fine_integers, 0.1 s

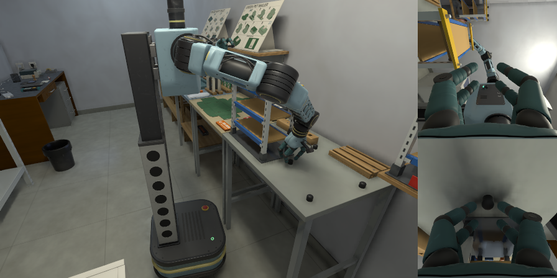R 483 -205 809, -4 26 -97, -98 -18 0, 33, tips 18 -25 131, 19 25 131, -19 25 131, -19 -25 131. L 330 254 1220, 17 -99 -1, -3 -2 100, 31, tips 19 23 131, 19 -23 131, -19 -23 131, -19 23 130. Base. Camera -7 -956 1350, 15 87 -47, 98 -19 -3
48339,-20488,80943,-22721,18890,2965,3344,1843,-2512,13089,1857,2453,13103,-1857,2489,13127,-1857,-2480,13097,33033,25441,122035,15825,1079,1532,3053,1858,2332,13136,1857,-2341,13095,-1857,-2323,13085,-1857,2279,13049,0,0,0

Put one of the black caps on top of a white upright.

48292,-20338,80070,-22702,18889,2925,3375,1843,-2515,13086,1857,2395,13096,-1857,2437,13119,-1857,-2510,13103,33022,25442,122037,15824,1076,1531,3033,1858,2328,13140,1857,-2408,13082,-1857,-2332,13080,-1857,2335,13033,-1,5,0
